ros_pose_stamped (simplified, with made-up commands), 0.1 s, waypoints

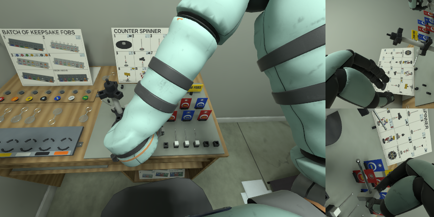R 306 -48 176, -2 -43 -90, 100 -5 0, 4, tips 13 29 104, 13 52 105, 6 38 52. L 332 366 311, 56 -20 -80, -30 85 -43, 14, tips 12 -26 105, 20 -53 106, 6 -53 105. Base. Head -10 48. Camera 109 -11 551, 60 -12 -79, -18 -98 2
right_pose: {position: {x: 0.3058, y: -0.0484, z: 0.1761}, orientation: {x: 0.708, y: 0.671, z: -0.160, w: 0.154}}
right_gripper: {position: 0.0038}
right_thumb: {thumb_x: 0.0130, thumb_y: 0.0286, thumb_z: 0.1041}
right_index: {index_x: 0.0129, index_y: 0.0517, index_z: 0.1050}
right_middle: {middle_x: 0.0057, middle_y: 0.0381, middle_z: 0.0524}
left_pose: {position: {x: 0.3317, y: 0.3655, z: 0.3111}, orientation: {x: -0.212, y: 0.925, z: -0.170, w: 0.264}}
left_gripper: {position: 0.0145}
left_thumb: {thumb_x: 0.0121, thumb_y: -0.0256, thumb_z: 0.1047}
left_index: {index_x: 0.0197, index_y: -0.0527, index_z: 0.1055}
left_middle: {middle_x: 0.0056, middle_y: -0.0527, middle_z: 0.1054}
base: {forward: 0.0000, left: 0.0000, turn_left: 0.000}
head: {pan: -0.181, tilt: 0.837}

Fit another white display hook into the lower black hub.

right_pose: {position: {x: 0.3155, y: -0.0188, z: 0.1858}, orientation: {x: 0.611, y: 0.761, z: -0.135, w: 0.171}}
right_gripper: {position: 0.0000}
right_thumb: {thumb_x: 0.0146, thumb_y: 0.0437, thumb_z: 0.0987}
right_index: {index_x: 0.0151, index_y: 0.0375, index_z: 0.1001}
right_middle: {middle_x: 0.0057, middle_y: 0.0382, middle_z: 0.0523}
left_pose: {position: {x: 0.3319, y: 0.3659, z: 0.3110}, orientation: {x: -0.209, y: 0.927, z: -0.172, w: 0.261}}
left_gripper: {position: 0.0155}
left_thumb: {thumb_x: 0.0121, thumb_y: -0.0252, thumb_z: 0.1050}
left_index: {index_x: 0.0197, index_y: -0.0524, index_z: 0.1046}
left_middle: {middle_x: 0.0056, middle_y: -0.0524, middle_z: 0.1047}
base: {forward: 0.0000, left: 0.0001, turn_left: 0.000}
head: {pan: -0.177, tilt: 0.834}
